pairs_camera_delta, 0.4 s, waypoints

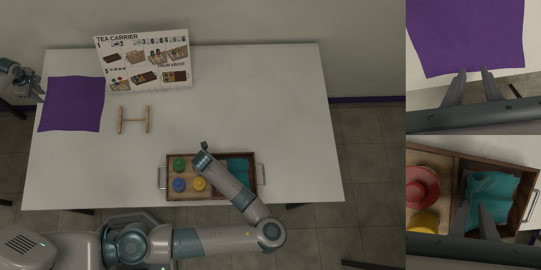R 78 174 1368, 30 29 91, 95 -12 -28, 22. L -769 -182 1468, 0 32 95, 1 95 -32, 33. Base. Camera 1417, 0 -32 -95

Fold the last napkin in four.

R: position x=-6 y=-33 z=-82 rotation rx=-0.5 ry=-16.8 rz=+5.7 grip=+3 | L: position x=+0 y=+0 z=+0 rotation rx=+0.0 ry=+0.1 rz=+0.0 | base forward=+0 left=+0 turn_left=+0.0
